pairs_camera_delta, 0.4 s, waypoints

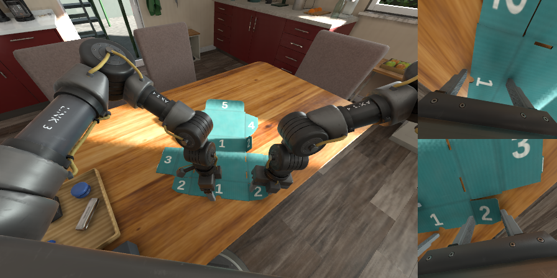R 189 183 567, -8 65 75, 99 13 -1, 57. L 17 179 598, 20 68 70, 9 -73 68, 87. Base. Camera 1344, 0 -66 -75

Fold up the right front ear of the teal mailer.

R: position x=+13 y=+4 z=+5 rotation rx=+0.6 ry=-7.9 rz=+6.9 grip=-5 | L: position x=+0 y=+8 z=+9 rotation rx=-2.8 ry=+0.1 rz=+0.3 grip=+1 | base forward=+0 left=+0 turn_left=+0.0
